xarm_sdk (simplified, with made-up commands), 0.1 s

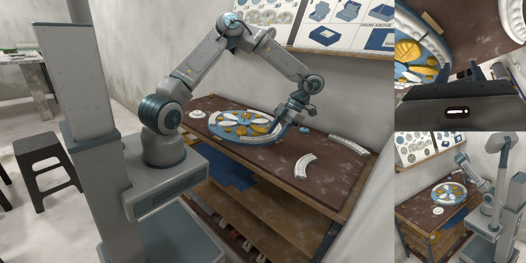R 454 -193 88, -39 20 -90, -47 -88 1, 50. Base. Camera -199 -502 458, 55 68 -49, 78 -62 2
arm.set_servo_cartesian([454.2, -192.5, 88.3, 179.6, 25.8, -28.2])
arm.set_gripper_position(383)
base.move(0.0, 0.0, 0.0)

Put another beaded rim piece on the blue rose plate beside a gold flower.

arm.set_servo_cartesian([472.6, -242.9, 86.9, 179.6, 25.8, -19.6])
